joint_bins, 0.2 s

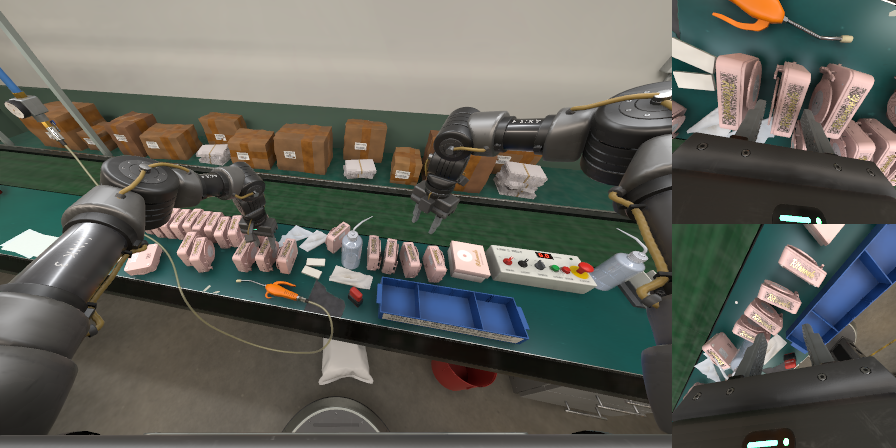R joints 106 25 -121 81 -68 18 16, 602 -266 254, 0 0 -100, -78 -63 0, 50. L joints 88 16 -124 57 -59 16 -54, 642 255 108, 0 0 -100, 18 98 0, 50. Torso joints 791. Base. Head 0 46. Camera 131 0 738, 70 0 -72, 0 -100 0

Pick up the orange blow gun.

128 128 128 127 128 128 128 116 132 140 141 160 120 110 159 102 128 128 128 128 128 128
